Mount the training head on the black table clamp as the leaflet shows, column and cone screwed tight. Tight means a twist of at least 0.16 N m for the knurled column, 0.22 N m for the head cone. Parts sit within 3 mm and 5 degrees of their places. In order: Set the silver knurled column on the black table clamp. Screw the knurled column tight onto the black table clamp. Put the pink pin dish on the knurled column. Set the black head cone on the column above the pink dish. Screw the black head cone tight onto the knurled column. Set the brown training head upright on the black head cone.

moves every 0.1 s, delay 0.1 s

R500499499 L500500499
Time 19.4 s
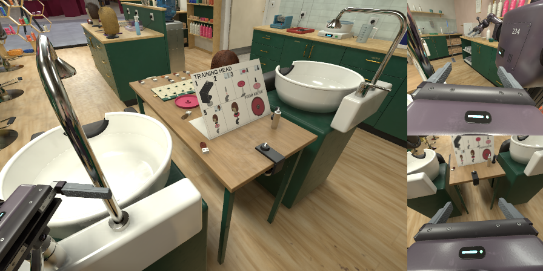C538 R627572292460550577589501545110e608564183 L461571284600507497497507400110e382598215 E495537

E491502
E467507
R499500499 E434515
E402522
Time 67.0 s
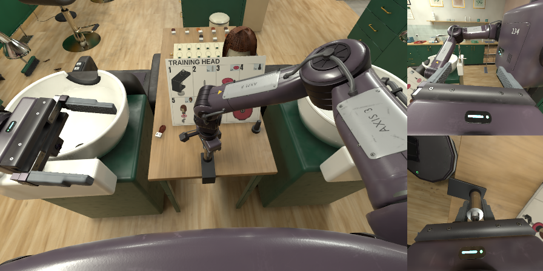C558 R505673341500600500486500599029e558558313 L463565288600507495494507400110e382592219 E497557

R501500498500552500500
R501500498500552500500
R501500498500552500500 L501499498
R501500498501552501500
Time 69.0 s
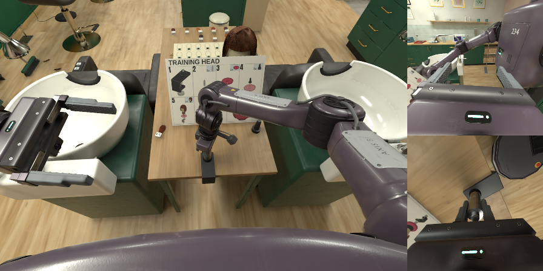C558 R505673341500600500435500424029e566581307 L463564288600507495494507400110e382592220 E497557

R501500498500552500500e498501500
R501500499500549500500e497498501
R501500499500530500500
R501500499500510500500
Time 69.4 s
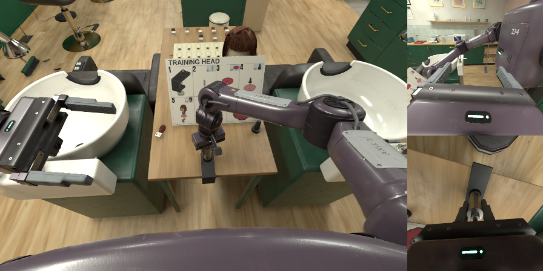C558 R505673341500600500405500469029e567581307 L463565288600507495494507400110e382592220 E497557

hold
hold
R501500499500500500511
hold
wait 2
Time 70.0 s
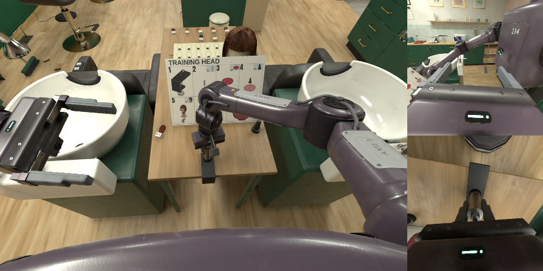C558 R505673341500600500404500471029e566581307 L463565288600507495494507400110e382592220 E497557

hold
hold
R501498499501496500500
R501498499501478500500
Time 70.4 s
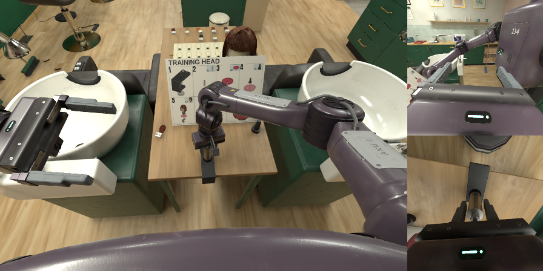C558 R505673341500600500405500468040e567581307 L463565288600507495494507400110e382592220 E497557

R501499499500458500500e495488506
R500499499499450500500
R500499499500448500500
R501499499500448500500
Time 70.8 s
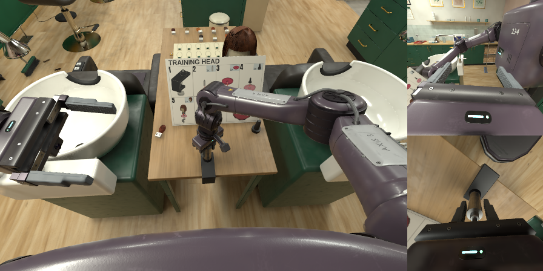C558 R505673341500600500440500420040e565576309 L463564288600507495494507400110e382592220 E497557

R502499499500448500500
R501499499500448501500e495485505
R501499499500448500500
R501499499500448500500
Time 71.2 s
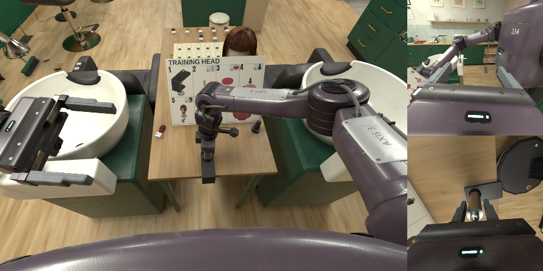C558 R505673341500600500516500401040e564570311 L463564288600507495494507400110e382592220 E497557

R501500499500448500500
R501499499500448500500e493484503
R501499499500448500500
R501499499500448500500
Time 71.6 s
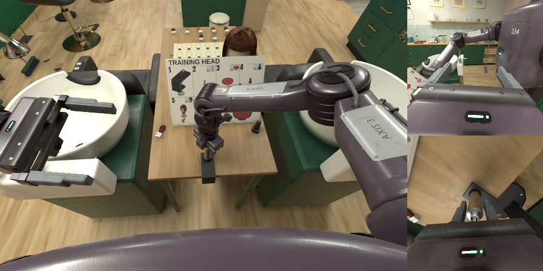C558 R505673341500600500587500451040e561563313 L463564288600507495494507400110e382592220 E497557

R501499499500448500500
R501499499500448501500e490484502
R501499499500448501500
R501499499500448500500e492491500
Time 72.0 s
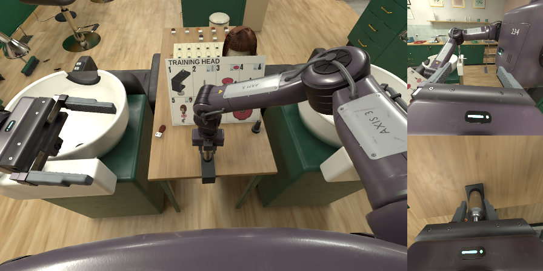C558 R506673341500600500598500518040e557556314 L463564288600507495494507400110e383592220 E497557

R501499499500448500500e497500500
R501499499500448500500e499503500
R501500499500448500500e497502500
R501500499500448500500e496500500
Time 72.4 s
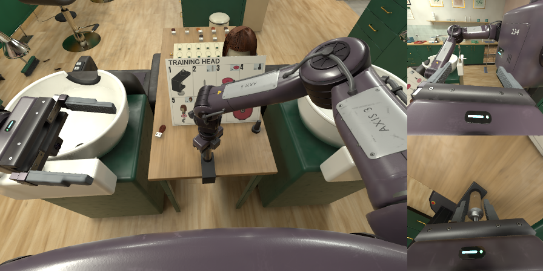C558 R505673341500600500547500588040e557556314 L463564288600507495494507400110e382592220 E497557

R501499499500448500500e499500499
R501499499500448500500e500504500
R501499499500448500500e501502499
R501500499500448501500
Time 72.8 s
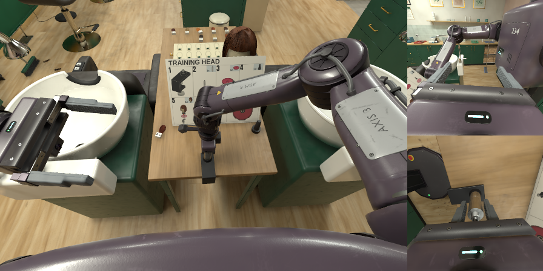C558 R505673341501600500479500598040e557556314 L463565288600507495494507400110e383592220 E497557

R501500499500452500500e491492500
R501499499500470500500
hold
R501499499500499500500
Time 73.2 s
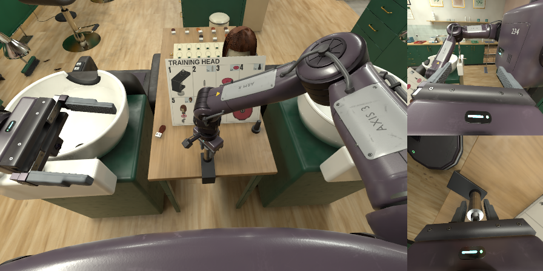C558 R505673341500600500430500572040e555554314 L463565288600507495494507400110e383592220 E497557

R501499500500500500479
hold
R501499499
hold
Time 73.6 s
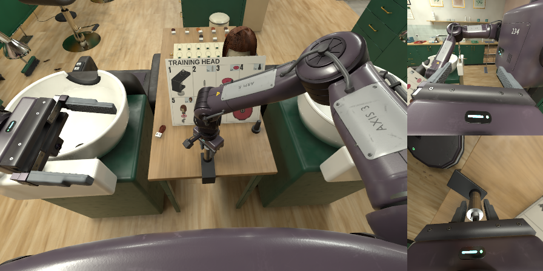C558 R505673341500600500430500571030e555554314 L463565288600507495494507400110e383592220 E497557

hold
hold
R501499499500504500500
R501499499500522500500
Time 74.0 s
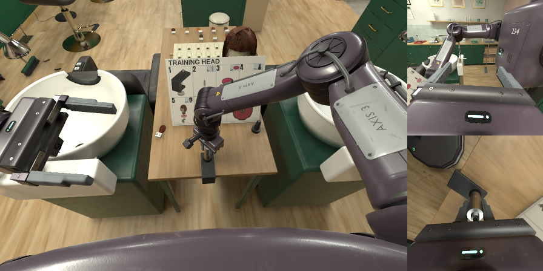C558 R505673341500600500432500573029e555554314 L463565288600507495494507400110e383592219 E497557

R501499499500542500500
R501499499500550500500
R501499499500551500500
R501499499500552500500
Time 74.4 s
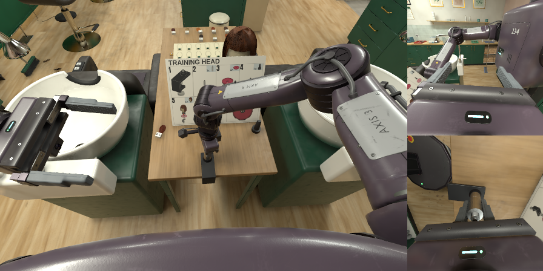C558 R505673341500600500495500600028e559560313 L463565288600507495494507400110e383592219 E497557

R501499498500552500500
R501499498500552500500
R501499498500552500500
R501499498500552500500
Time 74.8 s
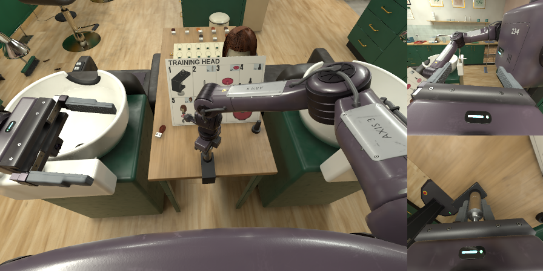C558 R505673341500600500575500566028e563567312 L463565288600507495494507400110e383592219 E497557

R501499498500552500500
R501499498500551500500
R501499498500551500500
R501499498500552500500
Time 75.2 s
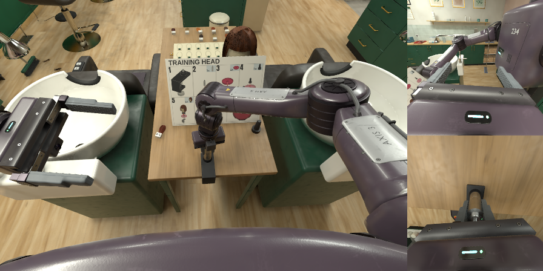C558 R505673341500600500600500493028e565574310 L463565288600507495494507400110e383592219 E497557

R501499498500552500500
R501499498500552500500
R500499498500552500500e499511496
R500499498500551500500
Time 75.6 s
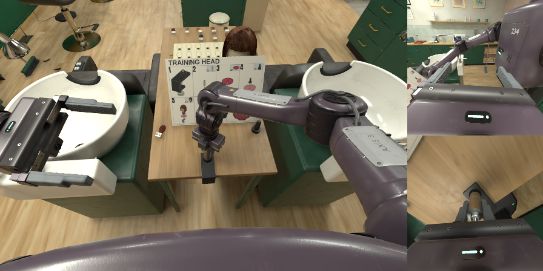C558 R505673341500600500565500424028e566579308 L463565288600507495494507400110e382592219 E497557

R500499498500551500500
R500499498500552500500e497503499
R500499498500552500500
R500499498500552500500e497499501
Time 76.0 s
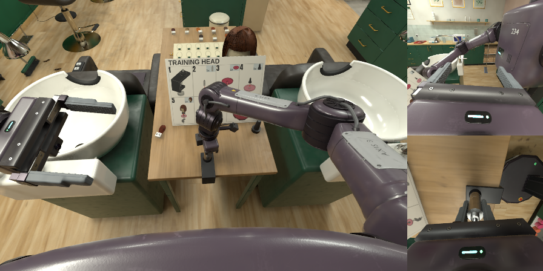C558 R506674341500600500501500400028e567582306 L463565288600507495494507400110e382592219 E497557

R500499498500552500500e497498502
R500499498500552500500e497499501
R500499499500551500500
R500499499500543500500e498499500
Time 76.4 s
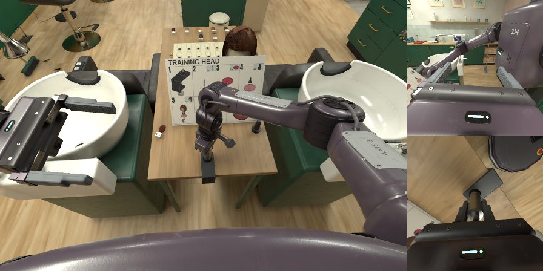C558 R505673341500600500431500427030e566582306 L463564288600507495494507400110e382592219 E497557

R500499499501534500500
R501499498500526500500
R501500498500520500500
R501500498501516500500e498499501
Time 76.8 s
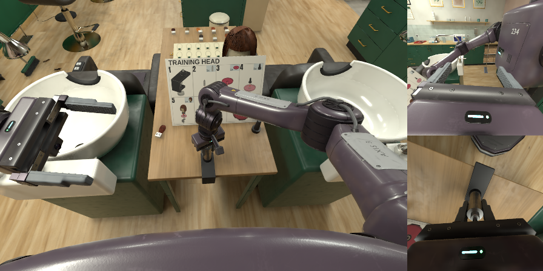C558 R505673341500600500407500463030e566583306 L463564288600507495494507400110e382592219 E497557

R501500498500511500500
R501500498500506500500
hold
hold
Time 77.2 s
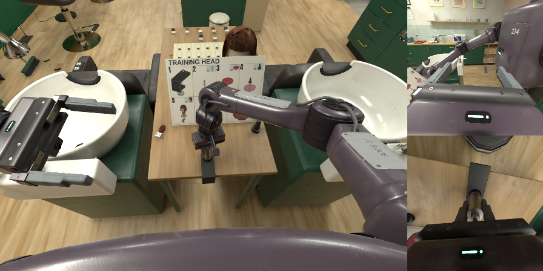C558 R505673341500600500405500469029e567582306 L463564288600507495494507400110e382592220 E497557

R501499499500501500514 L502506503499497502460
R501498498500499500530e498496502 L502514509498494504460
R501491498500488500500e499484507 L502522515497490506460
R501482500500474500500e501475509 L501528519496487507460
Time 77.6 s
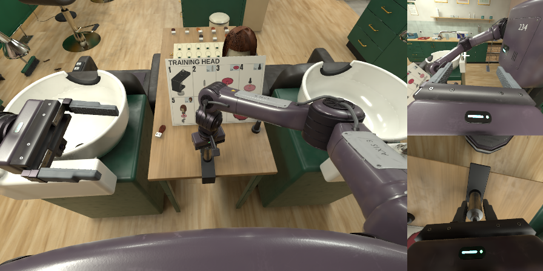C558 R505672341500600500408500462050e567579308 L463570292599512503503504400090e383592218 E497557

R502472500500461500500e501467511 L501531520495486508469
R502465499500452500500e502464510 L502532521495486509500
R502461499500449500500e504472506 L502532522495485509500
R502463499501451500500 L501532522495485509500
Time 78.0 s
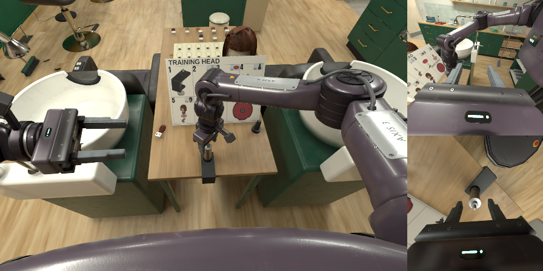C558 R506658341500600500452500412059e569565312 L463585302594525523524498403059e384592215 E497557

R508471498504463502500 L500532521495485509500
R517478498508475505500 L500532521495485509500
R526476498513476508500 L501531521495485509500
R531472497517470509500 L501531521495485509500
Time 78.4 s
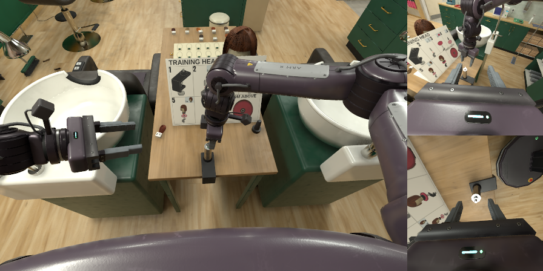C558 R514644340489598514505515401059e585558308 L463601313581541542548495412059e384591215 E497557

R532470496521463508500 L500531520495485508500
R531471495524459504500 L499532520495485508500
R526477495526458499500e552491455 L498532520495486509500
R519484496528459495500e540495456 L497531520495486509500
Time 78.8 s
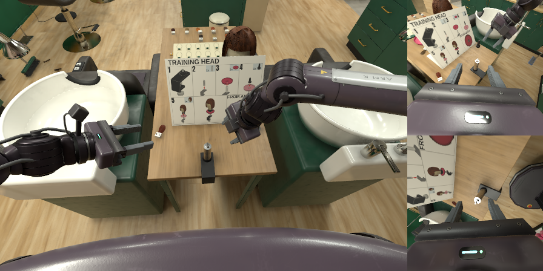C558 R524634339472590534552544427059e611553290 L462614322566553553564495424059e381592221 E497557

R512493499528461490500e529501466 L496530520495486508500
R507500501527465487500e518505475 L497528519496487508500
R503504503523471488500e511503484 L498522514497489506500
R501504504518476489500e506503491 L499514508498493504500
